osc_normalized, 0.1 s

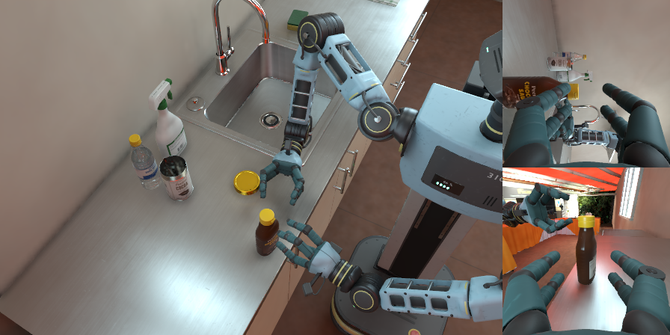R 247 -421 110, 97 22 -6, 22 -98 0, 70, tips 19 -44 131, 19 42 131, -19 42 131, -19 -42 131. L 383 -327 189, -15 -99 6, 1 6 100, 43, tips 19 30 131, 19 -29 131, -19 -30 131, -19 30 131. Camera 824 -126 1138, -49 -32 -81, -49 87 -4

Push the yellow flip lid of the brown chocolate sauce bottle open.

[0.055, 0.033, -0.005, 0.005, -0.023, -0.089, 0.02, 0.000, 0.000, 0.000, 0.000, 0.006, 0.000, 0.000, 0.006, 0.000, 0.000, -0.006, 0.000, 0.000, 0.000, 0.000, 0.000, 0.000, 0.000, 0.21, 0.000, 0.000, 0.000, 0.000, 0.000, 0.000, 0.000, 0.000, 0.000, 0.000, 0.000, 0.000]
